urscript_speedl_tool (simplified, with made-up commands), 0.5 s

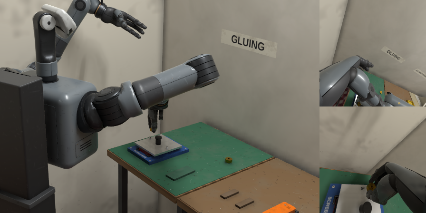R -5 776 1767, 0 100 -1, -11 1 99, 18, tips 17 29 123, 25 64 124, 6 61 125, -13 42 57. L -92 389 1865, 68 39 -62, -56 -29 -78, 96, tips 17 13 122, 29 -106 123, 6 -107 125, -18 -107 121. Camera 866, 1 36 93, 100 -3 0

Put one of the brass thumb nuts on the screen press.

right: speedl(in_tool([0.017, 0.011, 0.033, -0.01, 0.00, -0.04]), a=5)
right: rq_move(248)
right: set_thumb([0.000, 0.000, 0.000])
right: set_index([0.000, 0.000, 0.000])
right: set_middle([0.000, 0.000, 0.000])
right: set_ring([0.000, 0.000, 0.000])
left: speedl(in_tool([0.000, 0.000, 0.000, 0.00, 0.00, 0.00]), a=5)
left: rq_move(0)
left: set_thumb([0.000, 0.000, 0.000])
left: set_index([0.000, 0.000, 0.000])
left: set_middle([0.000, 0.000, 0.000])
left: set_ring([0.000, 0.000, 0.000])
